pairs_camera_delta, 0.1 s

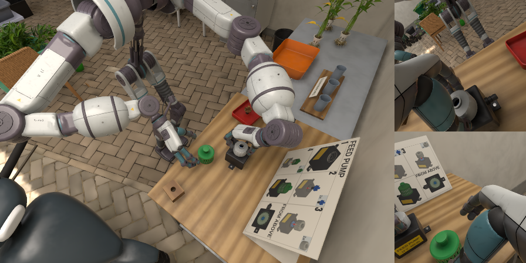R -14 72 837, 69 37 62, 7 82 -57, 109, tips 22 -7 153, 29 122 154, 6 122 154. L 185 64 828, 3 57 82, 80 48 -37, 53, tips 19 -20 153, 30 -95 155, 5 -94 155. Base. Camera 1674, -3 -57 -82

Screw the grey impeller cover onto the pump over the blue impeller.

R: position x=+0 y=+0 z=+0 grip=+1 thumb thumb_x=+0 thumb_y=+0 thumb_z=+0 index index_x=+0 index_y=+0 index_z=+0 middle middle_x=+0 middle_y=+0 middle_z=+0 | L: position x=+0 y=-2 z=+0 rotation rx=-0.1 ry=-0.2 rz=+0.2 grip=-1 thumb thumb_x=+0 thumb_y=+1 thumb_z=+0 index index_x=+0 index_y=+1 index_z=+0 middle middle_x=+0 middle_y=+1 middle_z=+0 | base forward=+0 left=+0 turn_left=+0.0
